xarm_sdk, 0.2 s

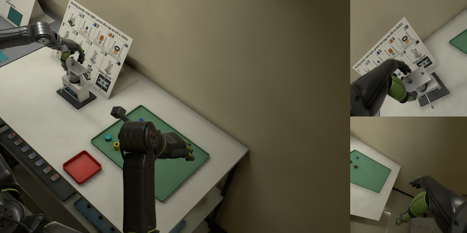R 418 -324 1227, 0 0 -100, 100 0 0, 96, tips 15 -12 123, 21 106 124, 4 106 125, -13 107 122, -28 104 102. L 549 403 987, 0 0 -100, -99 -15 0, 59, tips 15 -10 124, 24 -84 125, 7 -84 125, -10 -40 66, -22 -39 59. Base. Camera 9 -709 2017, 50 46 -74, 75 -65 11
right.set_servo_cartesian([418.0, -324.2, 1227.3, -179.9, 0.0, 90.0])
right.set_gripper_position(850)
right.move_thumb(15.0, -12.0, 123.1)
right.move_index(21.1, 105.6, 124.2)
right.move_middle(4.0, 106.3, 125.3)
right.move_ring(-12.5, 106.7, 121.6)
right.move_little(-28.1, 104.4, 102.2)
left.set_servo_cartesian([548.8, 403.5, 986.6, -180.0, -0.1, -81.4])
left.set_gripper_position(519)
left.move_thumb(14.9, -10.1, 124.1)
left.move_index(23.6, -83.6, 125.2)
left.move_middle(6.6, -83.8, 125.1)
left.move_ring(-9.9, -40.1, 65.9)
left.move_little(-21.6, -39.4, 59.1)
base.move(0.0, 0.0, 0.0)

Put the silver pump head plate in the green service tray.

right.set_servo_cartesian([418.2, -324.0, 1227.2, -179.8, -0.1, 90.0])
left.set_servo_cartesian([549.0, 403.3, 986.7, -180.0, -0.1, -81.4])
left.set_gripper_position(430)
left.move_thumb(14.9, -16.1, 124.1)
left.move_index(23.6, -78.6, 125.2)
left.move_middle(6.6, -78.8, 125.0)
left.move_ring(-9.9, -40.2, 65.7)
left.move_little(-21.4, -39.5, 59.2)
base.move(0.2, -0.1, 0.0)
